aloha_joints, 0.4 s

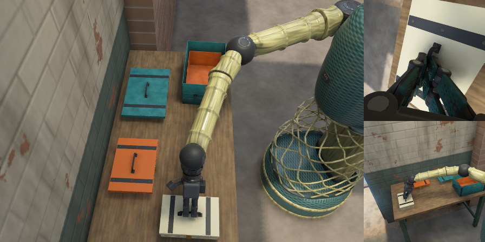R joints 91 -13 76 51 109 53 69, 830 447 82, 8 46 -88, -14 -87 -47, 6. Torso joints 573. Camera 902 853 1191, -6 -59 -81, -99 11 0
[1.594, -0.230, 1.335, 0.899, 1.907, 0.933, 1.206, 0.06, 0.573]

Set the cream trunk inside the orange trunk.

[1.634, -0.187, 1.359, 0.960, 1.921, 0.961, 1.200, 0.00, 0.573]
